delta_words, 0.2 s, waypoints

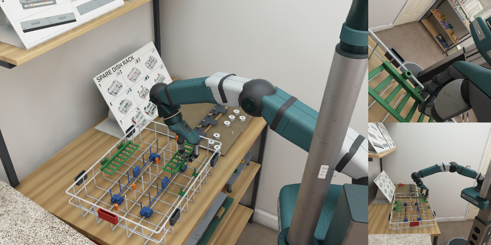R 9 848 976, -12 99 -8, 88 7 -46, 3, tips 15 37 124, 23 55 125, 6 55 125. Base. Camera 998, 0 58 81, 100 0 0

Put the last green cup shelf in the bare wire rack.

R away 1 tipaway 0 close 2t501512496i499494498m500495498 B466500483
